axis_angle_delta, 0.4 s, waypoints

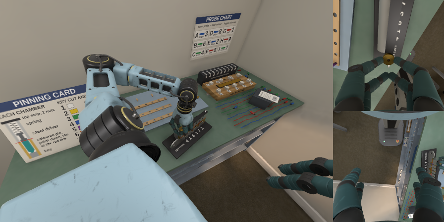R 282 -43 406, 0 0 -100, 0 100 0, 112, tips 19 -66 131, 19 66 131, -19 66 131, -19 -66 131. L 310 312 142, -8 -2 -100, 28 -96 0, 19, tips 19 18 130, 19 -18 131, -19 -5 127, -19 7 127. Base. Head 59 47. Camera 94 70 618, 35 58 -73, 86 -51 0

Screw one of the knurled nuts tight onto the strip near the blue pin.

right position: 0.0 0.0 0.0
left position: 0.4 1.9 0.0; rotation: 0.00 0.00 -1.00 63.5; gripper: 0.4; thumb: 0.0 -1.0 -0.3; index: 0.0 1.5 -0.5; middle: 0.0 0.5 -0.2; ring: 0.0 -0.5 -0.1
base: 0.0 0.0 0.0
